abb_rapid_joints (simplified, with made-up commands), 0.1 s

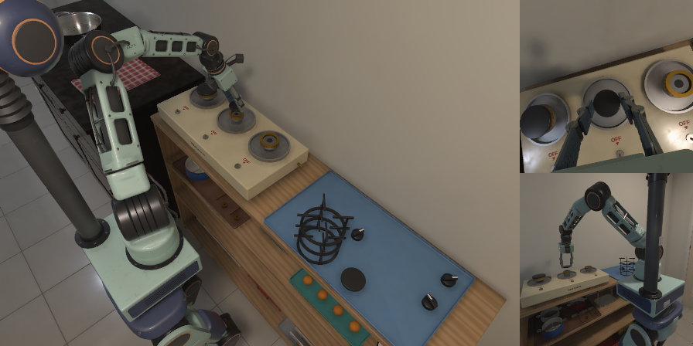R joints -76 42 -58 94 33 45 12, 547 308 174, 36 -1 -93, -1 -100 1, 56. Torso joints 405. Base. Camera -72 -527 980, 43 49 -76, 75 -66 1
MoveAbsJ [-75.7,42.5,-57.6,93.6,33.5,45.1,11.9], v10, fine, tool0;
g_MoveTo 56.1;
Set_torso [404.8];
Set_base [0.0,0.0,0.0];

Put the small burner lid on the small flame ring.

MoveAbsJ [-75.5,43.1,-56.8,93.5,34.0,44.3,12.1], v80, fine, tool0;
g_MoveTo 46.9;
Set_base [0.0,-0.2,0.0];
